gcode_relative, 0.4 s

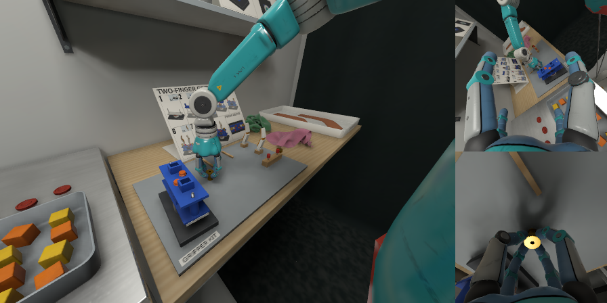R 476 -281 898, 0 0 -100, -99 -14 0, 19, tips 0 -16 123, 19 0 123, 0 16 124, -13 0 123. L 419 93 1265, 1 -89 -46, -100 -1 0, 126, tips 0 73 123, 73 0 123, 0 -73 123, -73 0 123. Base. Head -42 28. Camera 144 -61 1182, 66 -59 -47, -67 -74 0

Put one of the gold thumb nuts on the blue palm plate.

T1 G91 G1 X-0.5 Y-0.1 Z2.3 A0.0 B0.0 C0.0 S2.4
T1 M100 (thumb) 0.0 4.0 -3.2
T1 M100 (index) -5.6 0.0 -3.5
T1 M100 (middle) 0.0 -6.4 -4.6
T1 M100 (ring) 6.1 0.0 -4.4
